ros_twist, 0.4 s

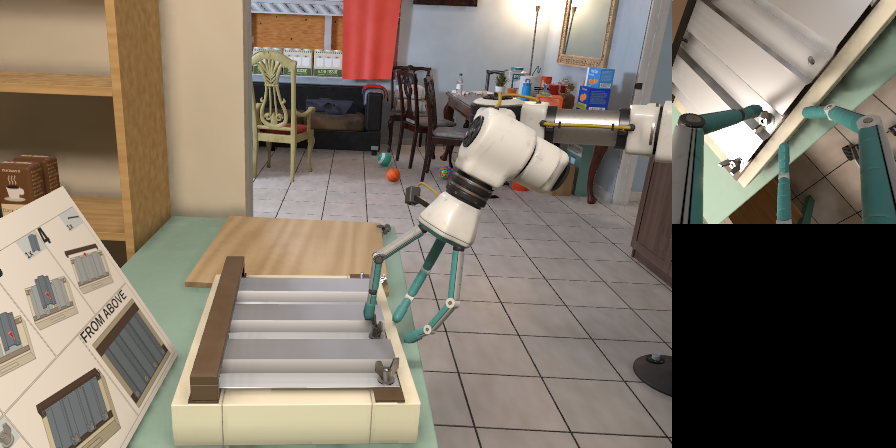R 571 115 87, 39 16 -91, -84 -33 -42, 58, tips 0 -39 201, 29 17 199, -29 17 199. Base. Camera 517 854 483, 18 -93 -32, -98 -21 4

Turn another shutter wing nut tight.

twist: {linear: {x: -0.051, y: 0.023, z: 0.001}, angular: {x: 0.00, y: 0.00, z: 0.00}}
gripper: {position: 0.055}
thumb: {thumb_x: 0.000, thumb_y: 0.008, thumb_z: -0.002}
index: {index_x: 0.000, index_y: 0.000, index_z: 0.000}
middle: {middle_x: 0.000, middle_y: 0.000, middle_z: 0.000}
cmd_vel: {linear: {x: 0.000, y: 0.000}, angular: {z: 0.000}}
